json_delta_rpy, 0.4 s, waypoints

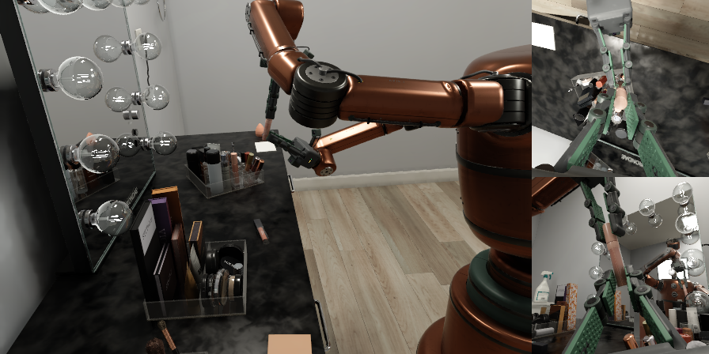R 691 300 155, 17 80 57, 90 -36 24, 18. L 672 316 246, 27 0 -96, -67 71 -19, 18. Camera -116 1161 564, 63 -65 -42, -73 -68 -5

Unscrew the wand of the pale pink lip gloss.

{"right": {"position": {"x": -0.3, "y": 0.7, "z": 0.2}, "rotation": {"roll": -0.2, "pitch": -0.3, "yaw": 0.0}, "grip": 0.06}, "left": {"position": {"x": -0.8, "y": -0.1, "z": -0.2}, "rotation": {"roll": -13.5, "pitch": 7.1, "yaw": 55.3}, "grip": 0.06}}
